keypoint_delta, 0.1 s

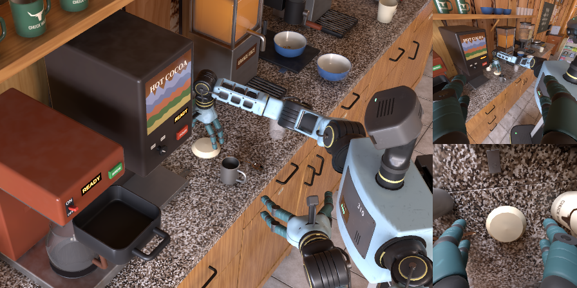R 16 1462 1632, 0 100 0, -77 0 63, 112, tips 19 -66 131, 19 66 131, -19 66 131, -19 -66 131. L 207 983 885, -10 30 95, 99 -1 11, 112, tips 19 66 131, 19 -66 131, -19 -66 131, -19 66 131. Camera 1547, 3 68 74, 100 -4 0

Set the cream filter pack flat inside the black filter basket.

R500537504499499499500499500t500500500i500500500m500500500r500500500 L500500500500500500500500500
